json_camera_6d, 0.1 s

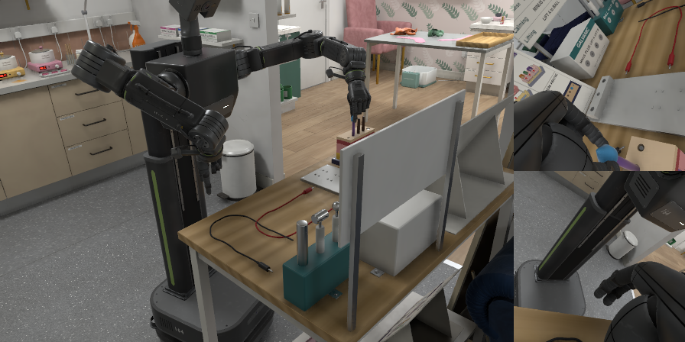R -128 32 1115, 6 90 43, -22 -41 89, 64, tips 13 1 104, 20 77 105, 6 78 105, -8 34 55, -18 33 50. L 315 -171 1412, 6 90 42, -4 -42 91, 7, tips 13 -25 104, 13 -50 105, 6 -38 53, -9 -35 47, -18 -35 43. Base. Camera 1495, -6 -90 -43
{"right": {"position": [-0.128, 0.032, 1.115], "rotation": [-0.974, 0.147, -0.173, -0.219, -0.406, 0.887], "gripper": 0.064, "thumb": [0.013, 0.001, 0.104], "index": [0.020, 0.077, 0.105], "middle": [0.006, 0.078, 0.105], "ring": [-0.008, 0.034, 0.055], "little": [-0.018, 0.033, 0.050]}, "left": {"position": [0.315, -0.171, 1.412], "rotation": [-0.997, 0.072, -0.015, -0.044, -0.421, 0.906], "gripper": 0.007, "thumb": [0.013, -0.025, 0.104], "index": [0.013, -0.050, 0.105], "middle": [0.006, -0.038, 0.053], "ring": [-0.009, -0.035, 0.047], "little": [-0.018, -0.035, 0.043]}, "base": [0.000, 0.000, 0.000]}

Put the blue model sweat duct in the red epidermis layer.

{"right": {"position": [-0.128, 0.031, 1.115], "rotation": [-0.974, 0.147, -0.173, -0.219, -0.406, 0.887], "gripper": 0.064, "thumb": [0.013, 0.001, 0.104], "index": [0.020, 0.077, 0.105], "middle": [0.006, 0.078, 0.105], "ring": [-0.008, 0.034, 0.055], "little": [-0.017, 0.033, 0.049]}, "left": {"position": [0.315, -0.168, 1.414], "rotation": [-0.997, 0.071, -0.015, -0.044, -0.421, 0.906], "gripper": 0.000, "thumb": [0.014, -0.036, 0.101], "index": [0.015, -0.039, 0.101], "middle": [0.006, -0.038, 0.053], "ring": [-0.009, -0.035, 0.047], "little": [-0.018, -0.035, 0.043]}, "base": [0.000, 0.000, 0.000]}
